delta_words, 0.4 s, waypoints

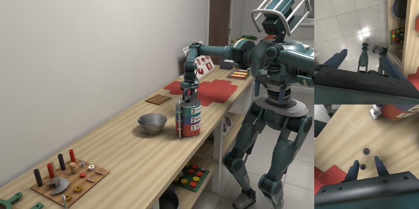R 168 617 1453, 0 100 0, -85 0 -53, 45. L 481 465 1077, 0 100 0, -55 0 83, 110. Base. Camera 1526, -2 40 92, 100 5 0

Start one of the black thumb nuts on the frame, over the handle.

R down 77 away 2 ccw 11 L right 0 B500500500
